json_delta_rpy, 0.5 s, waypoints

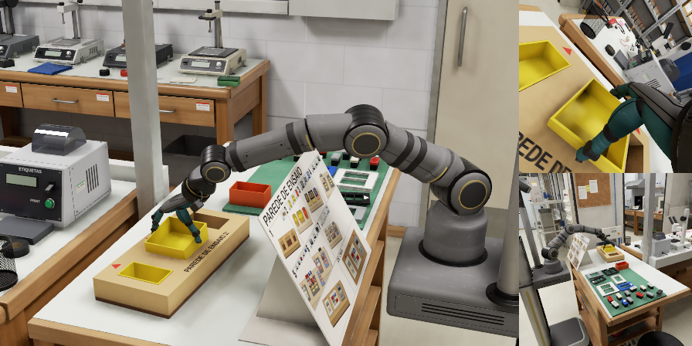R 652 180 79, -1 -5 -100, 100 -8 0, 81, tips 15 -19 99, 18 92 102, 3 92 103. Base. Camera 29 1427 793, 30 -88 -38, -95 -32 0

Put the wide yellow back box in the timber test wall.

{"arm": {"position": {"x": 0.0, "y": -2.5, "z": 6.7}, "rotation": {"roll": -0.4, "pitch": 0.6, "yaw": -0.1}, "thumb": {"thumb_x": -1.8, "thumb_y": 10.1, "thumb_z": 3.0}, "index": {"index_x": -0.9, "index_y": -8.5, "index_z": 3.2}, "middle": {"middle_x": 0.0, "middle_y": -1.8, "middle_z": 0.4}}, "base": {"forward": 0.1, "left": 0.0, "turn_left": 0.0}}
